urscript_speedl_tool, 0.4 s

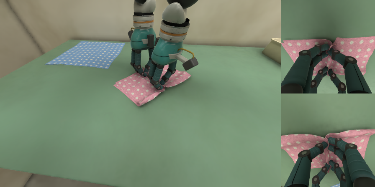R 66 223 266, -4 100 6, -82 0 -57, 0, tips 0 -9 146, 12 7 146, -12 5 147. L 15 223 339, 4 100 -6, 83 0 56, 0, tips 0 6 145, 12 -6 145, -12 -5 147. Base. Head 7 46. Camera 241, 0 72 70, 100 0 0

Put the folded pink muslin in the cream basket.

speedl(in_tool([-0.002, 0.000, -0.021, 0.00, 0.00, 0.00]), a=5) # right
rq_move(255) # right
set_thumb([0.000, 0.000, 0.000]) # right
set_index([0.000, 0.000, 0.000]) # right
set_middle([0.000, 0.000, 0.000]) # right
speedl(in_tool([-0.003, 0.001, -0.019, 0.00, 0.00, 0.00]), a=5) # left
rq_move(254) # left
set_thumb([0.000, 0.000, 0.000]) # left
set_index([0.000, 0.000, 0.000]) # left
set_middle([0.000, 0.000, 0.000]) # left
set_base([0.000, 0.000, 0.000])
set_head([0.00, 0.00])
